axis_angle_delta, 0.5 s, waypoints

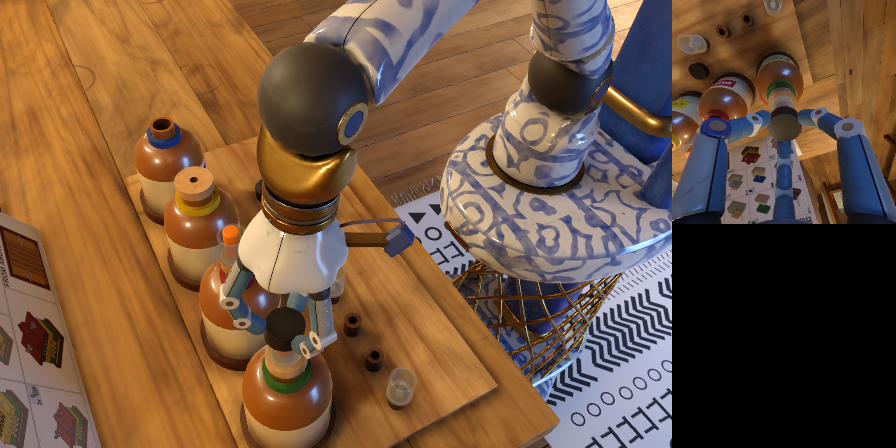R 602 176 249, 12 4 -99, 77 62 12, 35, tips 0 -25 146, 23 13 146, -21 13 146. Base. Camera 718 446 744, -34 -55 -76, -88 47 5

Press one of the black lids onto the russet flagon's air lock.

position: 0.1 0.0 -0.5; rotation: -0.27 0.96 0.00 7.0; gripper: 1.9; thumb: 0.0 1.0 -0.4; index: -1.5 -0.7 -0.6; middle: 1.3 -0.7 -0.6
